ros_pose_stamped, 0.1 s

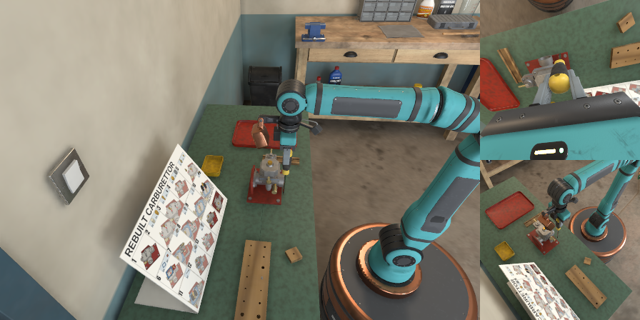R 525 113 214, 0 0 -100, -28 96 0, 31. Camera 338 846 871, 33 -67 -66, -91 -41 -4
pose: {position: {x: 0.5252, y: 0.1130, z: 0.2136}, orientation: {x: -0.139, y: 0.990, z: 0.002, w: 0.002}}
gripper: {position: 0.0309}

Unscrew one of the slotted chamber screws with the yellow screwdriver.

pose: {position: {x: 0.5259, y: 0.1100, z: 0.2516}, orientation: {x: -0.135, y: 0.991, z: 0.002, w: 0.001}}
gripper: {position: 0.0216}
